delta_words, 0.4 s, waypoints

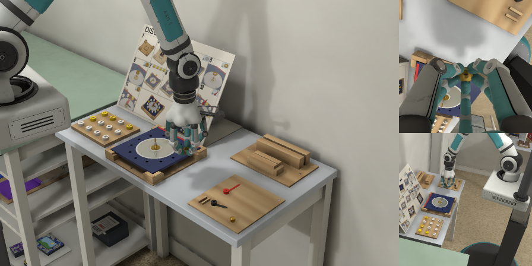R -48 826 1370, 0 100 0, -97 0 -25, 19, tips 0 -17 146, 17 -5 145, 11 14 146, -10 14 145, -17 -6 146. Base. Camera 923, -1 49 87, 100 1 0

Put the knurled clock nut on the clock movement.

R left 69 away 79 ccw 15 close 14t500510494i484503491m489488491r509487492l515507490 B500500500
